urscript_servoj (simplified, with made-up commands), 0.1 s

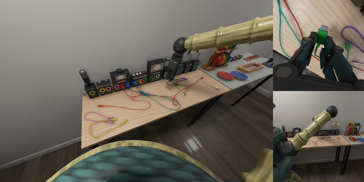R joints 137 37 40 109 -59 -64 -1, 705 -204 991, 1 1 -100, 75 -66 0, 19. Torso joints 565. Base. Head 5 46. Camera 131 5 1415, 70 6 -72, 8 -100 0
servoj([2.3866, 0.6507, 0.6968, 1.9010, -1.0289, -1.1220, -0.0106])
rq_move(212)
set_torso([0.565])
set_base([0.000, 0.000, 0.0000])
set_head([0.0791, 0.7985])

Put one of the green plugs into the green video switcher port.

servoj([2.3837, 0.5311, 0.7196, 1.8773, -0.9530, -1.0903, 0.2433])
rq_move(255)
set_base([0.000, 0.000, -0.0003])
